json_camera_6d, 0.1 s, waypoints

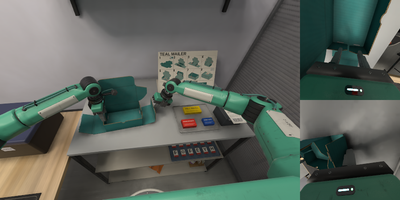R 31 58 767, -45 65 61, 87 19 45, 0. L -262 86 677, 1 70 71, 20 70 -69, 50. Base. Head -6 46. Camera 625, 0 -70 -72
{"right": {"position": [0.031, 0.058, 0.767], "rotation": [-0.175, -0.733, 0.657, 0.874, 0.192, 0.446], "gripper": 0.000}, "left": {"position": [-0.262, 0.086, 0.677], "rotation": [0.979, -0.149, 0.137, 0.202, 0.698, -0.687], "gripper": 0.050}, "base": [0.000, 0.000, 0.000], "head": [-0.100, 0.799]}

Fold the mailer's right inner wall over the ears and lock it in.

{"right": {"position": [0.016, 0.044, 0.752], "rotation": [-0.107, -0.811, 0.575, 0.847, 0.229, 0.480], "gripper": 0.007}, "left": {"position": [-0.263, 0.092, 0.684], "rotation": [0.979, -0.146, 0.139, 0.202, 0.701, -0.684], "gripper": 0.050}, "base": [0.000, 0.000, 0.001], "head": [-0.098, 0.799]}
